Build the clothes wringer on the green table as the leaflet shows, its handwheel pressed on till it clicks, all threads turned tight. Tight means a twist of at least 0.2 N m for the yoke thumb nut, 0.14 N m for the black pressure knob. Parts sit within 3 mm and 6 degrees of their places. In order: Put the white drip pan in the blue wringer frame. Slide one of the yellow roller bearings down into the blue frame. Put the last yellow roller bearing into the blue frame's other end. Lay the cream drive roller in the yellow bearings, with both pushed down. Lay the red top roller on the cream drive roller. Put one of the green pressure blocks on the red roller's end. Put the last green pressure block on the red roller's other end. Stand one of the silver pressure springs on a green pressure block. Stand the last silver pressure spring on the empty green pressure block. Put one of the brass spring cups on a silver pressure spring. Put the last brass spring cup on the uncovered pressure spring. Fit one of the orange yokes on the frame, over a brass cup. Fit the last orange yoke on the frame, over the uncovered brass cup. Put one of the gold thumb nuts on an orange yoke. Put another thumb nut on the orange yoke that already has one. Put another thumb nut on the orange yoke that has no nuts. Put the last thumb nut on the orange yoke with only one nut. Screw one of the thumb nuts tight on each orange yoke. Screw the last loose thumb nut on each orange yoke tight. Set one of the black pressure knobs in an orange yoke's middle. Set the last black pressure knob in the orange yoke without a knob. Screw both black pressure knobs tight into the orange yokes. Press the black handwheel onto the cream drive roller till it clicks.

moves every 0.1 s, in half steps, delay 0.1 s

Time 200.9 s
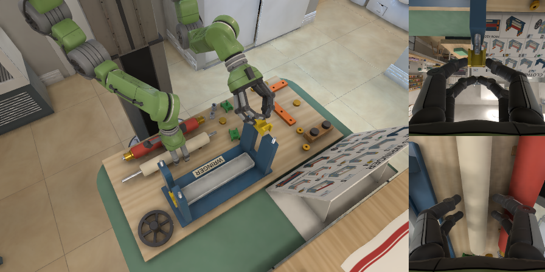C557 R469691357500600500447500585050t518467646i518534647m482534646r482466646e407625403 L536638355543555429586500551027t519521647i518478647m482494642r482508642e482643460

Rt500500501i500499500m500499500r500501500 Lt500492497i500512496m500498501r500503501
Rt500504500i500500501m500497500r500503500 Lt500494498i500510497m500495502r500505502
R499498503t500513496i500481495m500481495r500519495 Lt500495498i500508498m500494502r500506502
Rt500529489i500460483m500461483r500540483 Lt500495499i500506498m500494502r500506502
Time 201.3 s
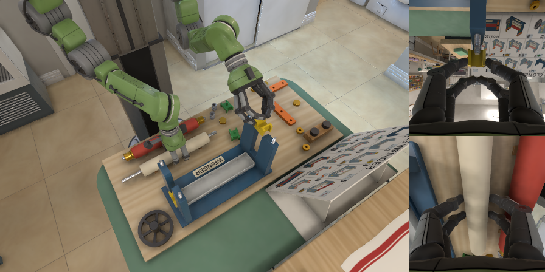C557 R469691357500600500447500585042t518472647i518530647m482529646r482471646e407625403 L536638355543555429586500551027t519521647i518478647m482491644r482511644e482643460

Rt500535483i500451472m500451472r500548473
Rt500531486i500456477m500456477r500543477 Lt500493498i500509498m500501500r500499500
Rt500527489i500461481m500461482r500538482 Lt500492497i500512497m500503499r500496499
R498494501t500523491i500465484m500465485r500534485 L497498503i500511497r500497499
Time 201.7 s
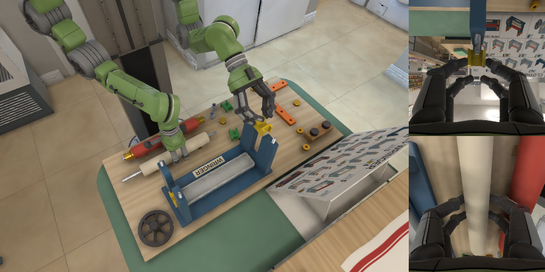C557 R469692357500600500447500585036t518474646i518527646m482527646r482474646e407625404 L536638355543555429586500551028t519521647i518477647m482488645r482514645e482643460

R499492503t500522492i500467486m500467487r500532487 L496498506t500494498i500510497m500501500r500499500
Rt500521493i500468487m500469488r500531488 Li500509497m500499500r500502500
Rt500520493i500469488r500530488 Lt500495499i500509498m500498501
Rt500519493i500470488m500470488r500529488
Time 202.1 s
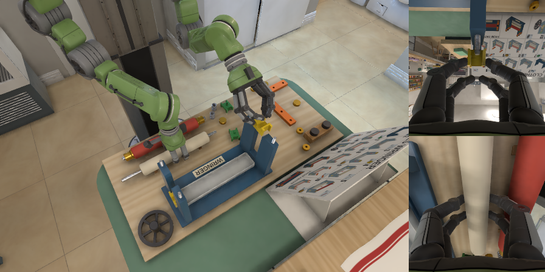C557 R469691357500600500447500585037t518474646i518527646m482527646r482474646e407625404 L535638356543555429586500551027t519521647i518477647m482489644r482513644e482643461

Ri500471489m500471489r500528489 Lt500494498r500500501
Ri500472489 L498500501497500499500
L499504503492500497500
L499508503489500494500t500495499i500508498m500499500r500501500
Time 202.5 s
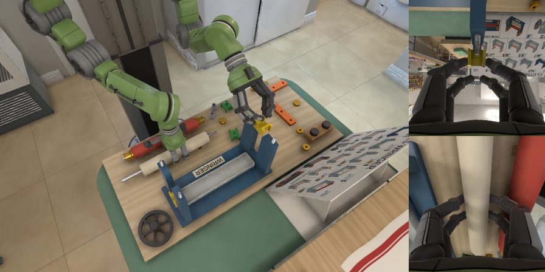C557 R469691357500600500447500585037t518474646i518527646m482527646r482474646e407625404 L536638355543554428586500551028t519521647i518477647m482488645r482513645e481643462

Rt500518494r500527490 L500514504491500495500t500496499i500507498m500498500r500502500
L497518503i500506498m500497501r500503500
L499524503t500496499
L498528501t500495498i500507498m500499500r500501500
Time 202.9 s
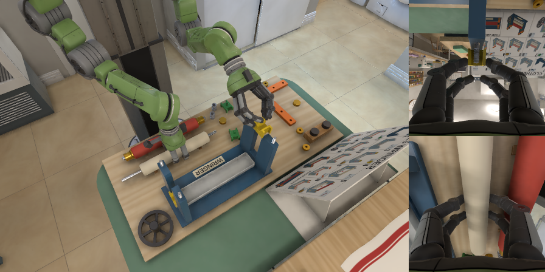C557 R469691357500600500447500585037t518474646i518527646m482527646r482474646e407625404 L536641356544550425586500551028t519521647i518477647m482486645r482515645e479644466

L499532503t500494498i500510497m500503499r500497499
L497532503t500492498i500512497m500505498r500495499
L499524503t500490497i500515495m500508497r500492497
L499518503500500500500i500515495m500507497r500493497
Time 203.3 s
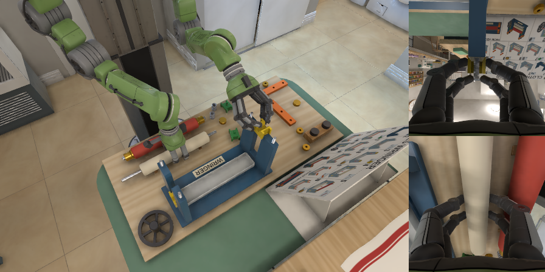C557 R469691357500600500447500585037t518474646i518527646m482527646r482474646e407625404 L536646355545549425586500551027t518521647i518478647m482488644r482513645e479644468

Lt500491497i500513496m500503499r500497499
Lt501492498i500511497m500498501r500502501
Lt501493498i500509498m500496502r500504502
Lt501494498i500508498m500495502r500505502
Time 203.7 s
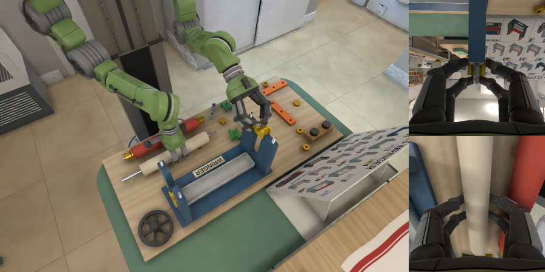C557 R469691357500600500447500585037t518474646i518527646m482527646r482474646e407625403 L536647356545548425586500551027t518521647i518478646m482492643r482509643e478644469

L498508501t501495499i500506499m500495502r500505502
L498502501t500496499r500504501
L499496503501500502500t500494498i500508498m500499500r500501500
hold
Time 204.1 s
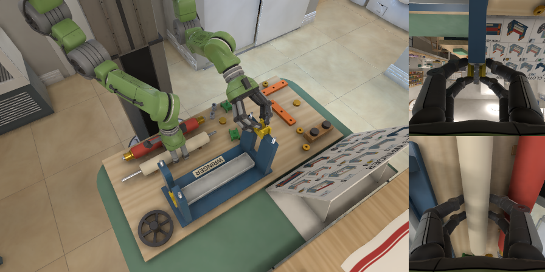C557 R469691357500600500447500585037t518474646i518527646m482527646r482474646e407625403 L536647356545549425586500551028t518522647i518478647m482487645r482515645e479644468

Lt500496499i500505499
Lt500499500i500501500
Lt500501500i500499500m500499500r500501500
Lt500502500i500499500m500497501r500502501
Lt500503500i500498500m500496501r500503501
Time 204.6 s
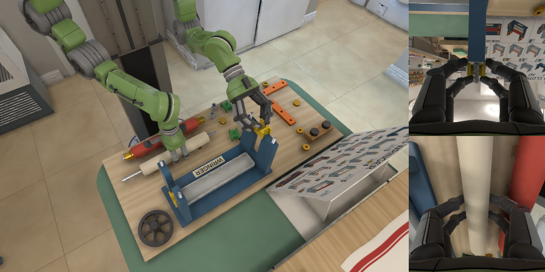C557 R469691357500600500447500585037t518474646i518527646m482527646r482474646e407625404 L536647356544549425586500551031t518523647i518476647m482487645r482515645e479644468

Lt500503500i500497500m500496501r500504501
Lt500507500i500493500m500488501r500511501
Lt500507500i500492500m500486501r500513501
Li500496499r500511500
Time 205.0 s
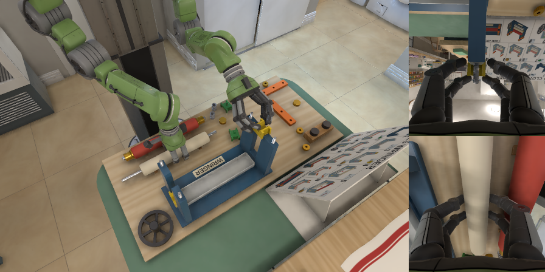C557 R469691357500600500447500585037t518474646i518527646m482527646r482474646e407625404 L536647356544549425586500551043t518529647i518470647m482477646r482524647e479644468

Lm500492500r500507500
hold
Lt500500499m500498500
hold
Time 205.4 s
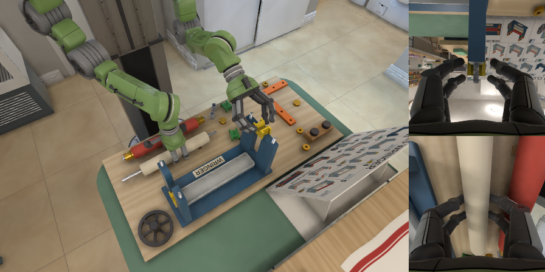C557 R469691357500600500447500585037t518474646i518527646m482527646r482474646e407625404 L536647356544549425586500551046t518531646i518469646m482469646r482530646e479644468

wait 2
L498490501t500502500i500497500m500498500r500503500
L498480501504500500500t500507500i500492500m500492500r500508500
L500478500525506507500t500513500i500487500m500486500r500514500
L502482499546514515500t500517500i500483500m500483500r500517500
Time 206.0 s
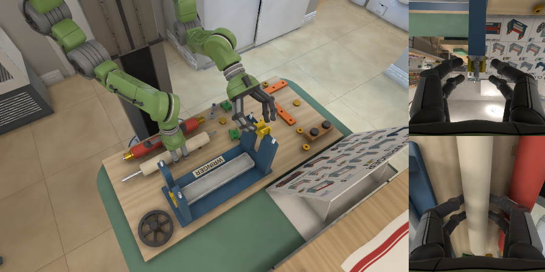C557 R469691357500600500447500585037t518474646i518527646m482527646r482474646e407625404 L536645356542555428587498550058t518538646i518463646m482463647r482537647e481644464

L502486499560522522500t500515500i500484500m500484500r500516500
L502486499566528526500r500511500
L503480501564534527500
L504476505558538527500
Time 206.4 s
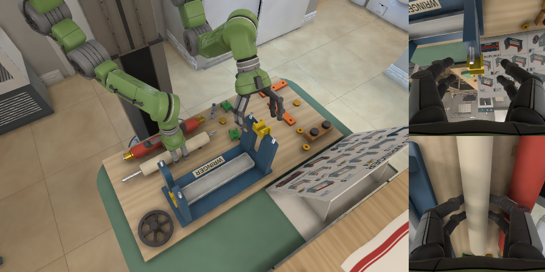C557 R469691357500600500447500585037t518474646i518527646m482527646r482474646e407625404 L536643356519587454595495530088t518552646i518448646m482448647r482552647e494635438

L508474508544538527500
L511472506529536522500
L514476507522534521500
L537488504518538521500
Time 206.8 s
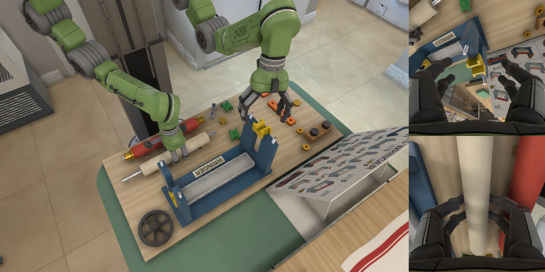C557 R469691357500600500447500585037t518474646i518527646m482527646r482474646e407625404 L538638357494597476600507504089t518552646i518447646m482448647r482553647e505618427

L566504496511542521500
L569514488504534515500
L551520487502520510500
L525516493502508504500
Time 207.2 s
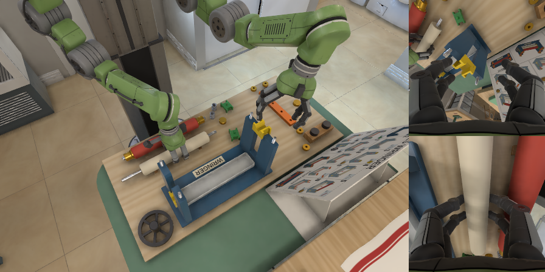C557 R469691357500600500447500585037t518474646i518527646m482527646r482474646e407625404 L550641355477596486596520481089t518552646i518447646m482448647r482553647e517606420

hold
L495498504
hold
hold
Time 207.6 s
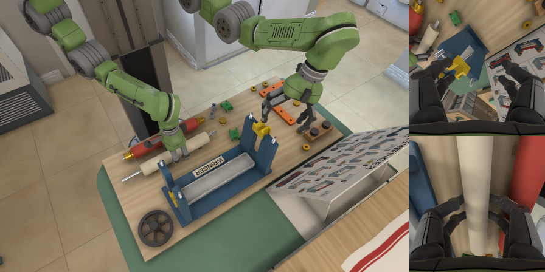C557 R469691357500600500447500585037t518474646i518527646m482527646r482474646e407625404 L551641355477596486596520481089t518552646i518447646m482448647r482553647e518606420

L500502500
L500508500
L498514501
L496518502e498508501
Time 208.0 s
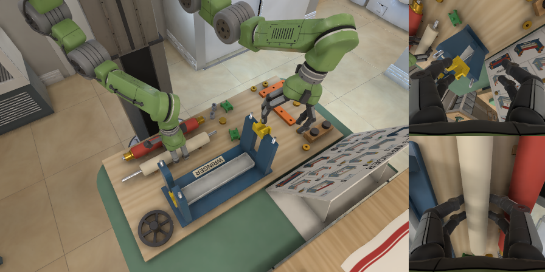C557 R469691357500600500447500585037t518474646i518527646m482527646r482474646e407625404 L551643355477596486596520481089t518552646i518447646m482448647r482553647e518608420

L494518501e498508501
L494520501e498510501
L494522502
L496524502
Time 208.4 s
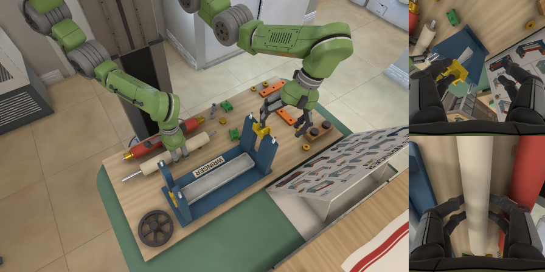C557 R469691357500600500447500585037t518474646i518527646m482527646r482474646e407625404 L551648355477596486596520481089t518552646i518447646m482448647r482553647e517610420

L498532501
L497544503
L495554504
L495560504
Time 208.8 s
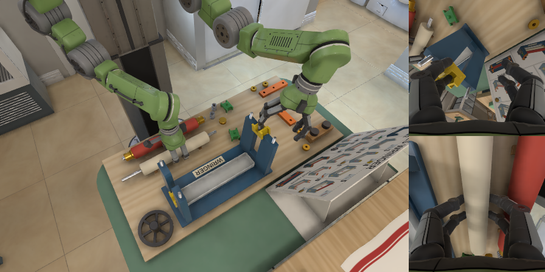C557 R469691357500600500447500585037t518474646i518527646m482527646r482474646e407625404 L551651354475595484596522481089t518552646i518447646m482441643r482553647e518612420

L492574506m500507504
L490584507i500501501m500511506
L485592506i500503501m500515507
L483594507m500517508
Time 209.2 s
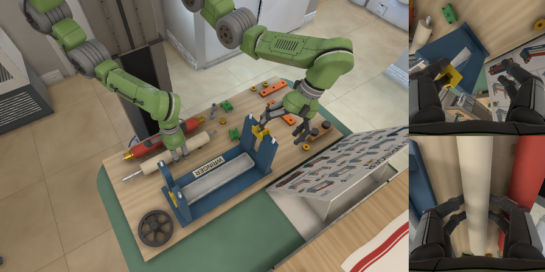C557 R469691357500600500447500585037t518474646i518527646m482527646r482474646e408625403 L553659354470594483595527482093t518552646i518444647m482438643r482553647e520613420

L482586508i500505501m500518507
L485568506m500517506
L487564506i500503500m500517504
L489566505
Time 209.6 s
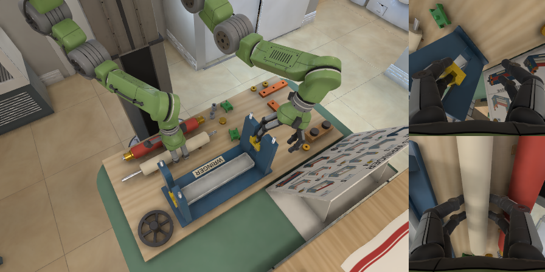C557 R469691358500600500447500585037t518474646i518527646m482527646r482474646e407625404 L551670354472595484595525481088t518552646i518449647m482445648r482553647e518618421

L491568504m500515502
L493568503i500499499
L493566503
L493562505
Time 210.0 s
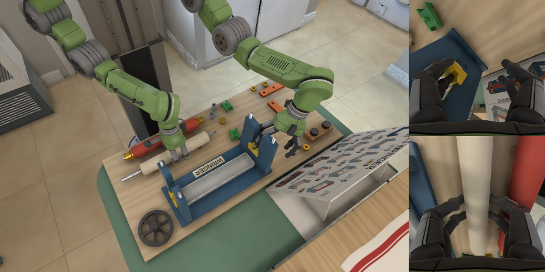C557 R469691357500600500447500585037t518474646i518527646m482527646r482474646e407625404 L551679354473595484595524481087t518553646i518449647m482446648r482553647e517620421

L493552505i500498500
Rt500517495i500473490m500472489r500528489 L493544505m500515501
hold
L492530506m500516501
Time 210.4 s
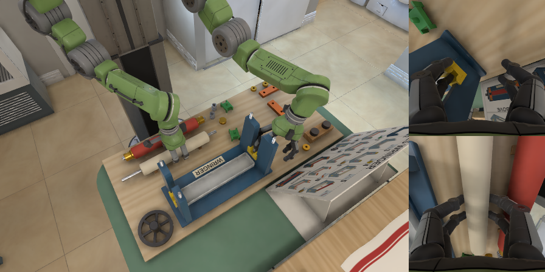C557 R469691357500600500447500585037t518473646i518527646m482527646r482474646e407625404 L551683354473595484595524481089t518553646i518448647m482445647r482553647e517621421

Lm500516501
Li500499500m500517501
Rr500527489
Ri500474490 L492530506i500498500
L492532506m500518501
L492534506
L492536506
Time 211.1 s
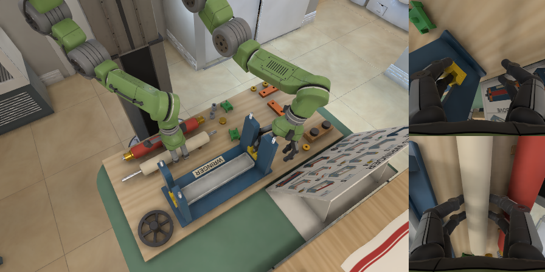C557 R469691357500600500447500585037t518473646i518527646m482527646r482474646e407625403 L551683354473595484595524481089t518552646i518448646m482445646r482553647e518621421

Lm500519502
Lm500520502
Li500498501m500521502
hold
Lm500522502
L492528506
L492520506m500523502
L492506506i500497500m500523502
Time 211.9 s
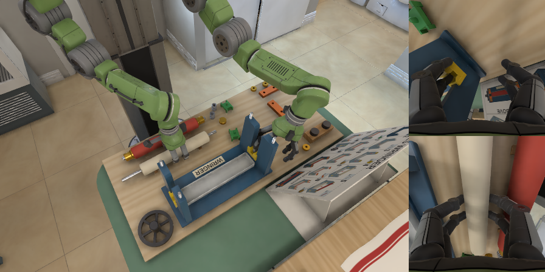C557 R469691357500600500447500585037t518473646i518527646m482527646r482474646e407625404 L551683354472595485595525481088t518552646i518448647m482445646r482553647e518621421

L493490505m500523502
L495480504i500494499
L497476503i500492499
L501478502i500493499m500515500
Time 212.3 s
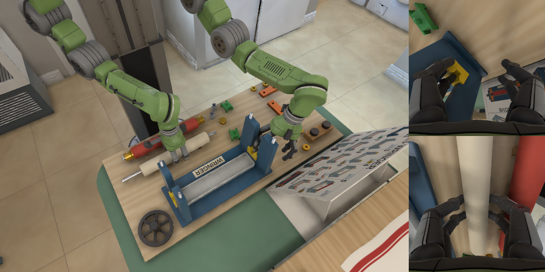C557 R469691357500600500448500585037t518473646i518527646m482527646r482474646e407625404 L550681354475596486596522481089t518553646i518448647m482454649r482553647e515623423

Lm500511499
Lm500509499
Li500498499m500504498
Lm500501499
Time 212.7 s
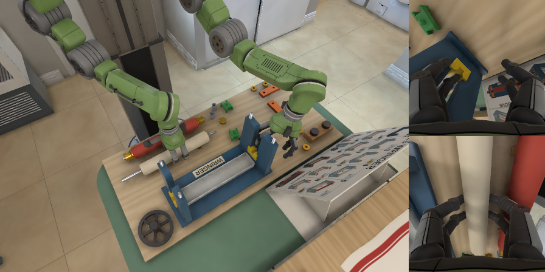C557 R469691357500600500447500585037t518473646i518527646m482527646r482474646e407625404 L550679355477596486596520480092t518553646i518444647m482458648r482553647e515622423

L501500502i500500499m500500499
L502502504i500501500m500498499
L501506506i500502500m500497499
L501512506i500503501m500496499
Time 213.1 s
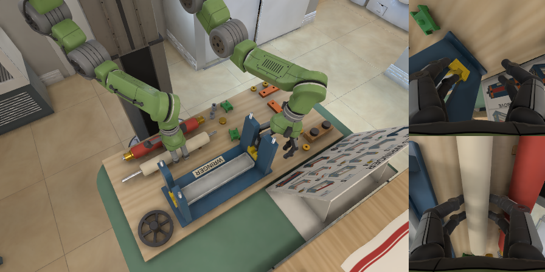C557 R469691357500600500447500585037t518473646i518527646m482527646r482474646e407625404 L551680355477596486596520480092t518553646i518444646m482455647r482553647e515622423

L501518506m500496500
L503520503m500496500
L505526502m500496500
L503532503m500497501
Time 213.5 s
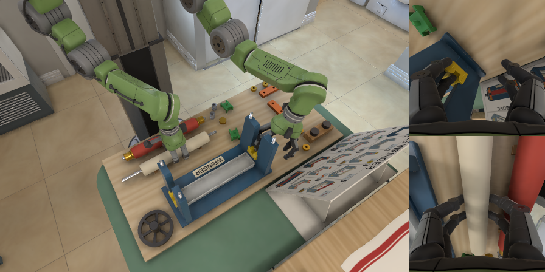C557 R469691357500600500447500585037t518473646i518527646m482527646r482474646e407625404 L552682355476596485596521481089t518552646i518447647m482448645r482553647e516622422

L502534504
L500534504
Lm500505503
Lm500509504
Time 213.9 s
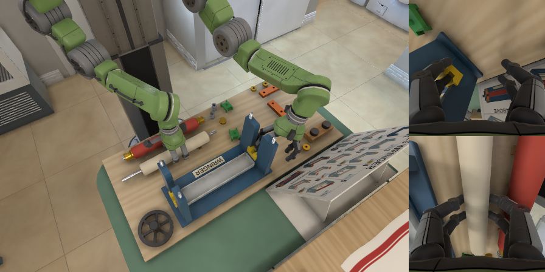C557 R469691357500600500447500585037t518473646i518527646m482527646r482474646e407625404 L554684354474595484596523481089t518552646i518447647m482439644r482553647e518621421

L490526507m500511505
Lm500513505
Lm500515505
R500486500 L490516507m500516505
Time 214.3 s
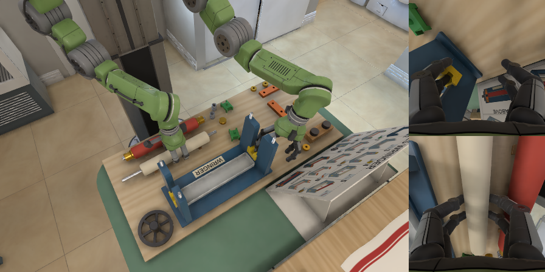C557 R469691357500600500447500585037t518473646i518527646m482527646r482474646e407625404 L554684354474595484595523481089t518552646i518447647m482440645r482553647e519621421

R500470500 L492500506m500517505
R502442499 L498472512504502489500m500517504
R506408498 L509438520504502489500m500515503
R518390497501500502500 L526420541506502489500m500512501
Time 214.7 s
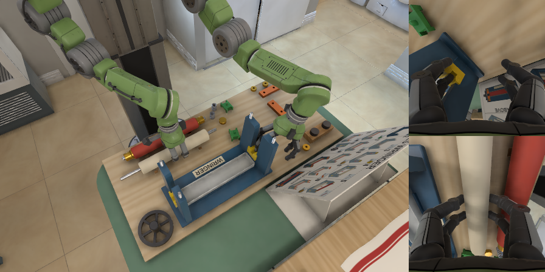C557 R469683357500600500447500585037t518473646i518527646m482527646r482473646e407622403 L553680356476596486596522481089t518552646i518447647m482451649r482553647e517621423

R533386497504500505500 L539424566510502489500m500499499
R547392493505500507500 L546434582512500488500m500492497
R555394487502500506500 L549438588512500488500m500490497
R563400484502500506500 L546442591510500487500
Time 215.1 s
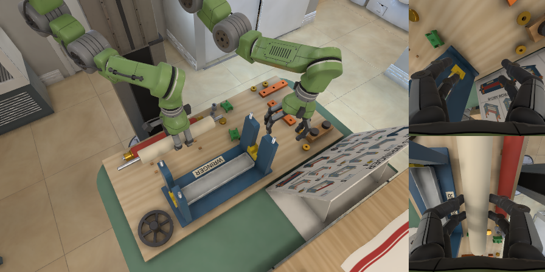C557 R477661355497600502448496585037t518473646i518527646m482527646r482473646e418610397 L562665369483598492597515482089t518553646i518447647m482453648r482553647e518618428

R566404480 L542444593510500487500m500496499
R569410473 L537444597509500485500
R570418465498500496500 L533444597506502484500
R567448447497500493500 L526452585505502487500
